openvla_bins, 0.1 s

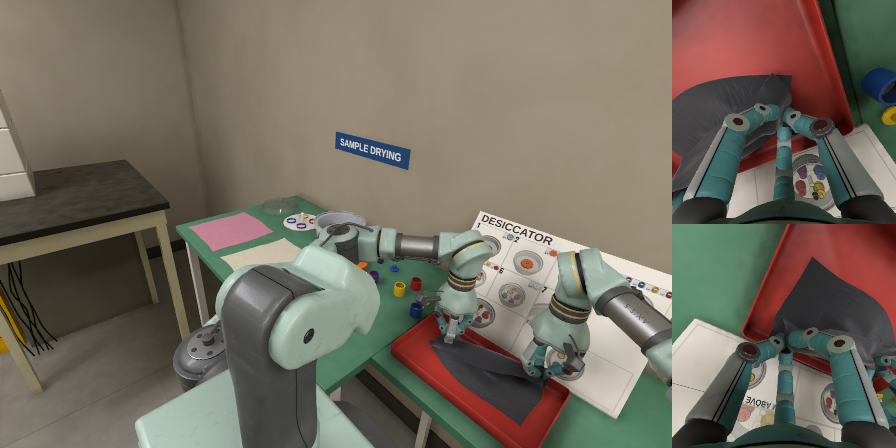R 416 297 661, -2 90 43, -65 -34 68, 4, tips 0 -2 147, 12 8 142, -11 9 148. L 276 269 803, -3 90 44, -65 -35 67, 4, tips 0 5 148, 11 -6 148, -11 -6 147. Base. Camera 616, 3 -90 -44

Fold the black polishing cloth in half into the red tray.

128 128 128 128 128 128 8 128 128 128 128 128 128 128 128 128 129 128 128 128 128 128 0 128 128 128 128 128 128 128 128 128 128 128 128
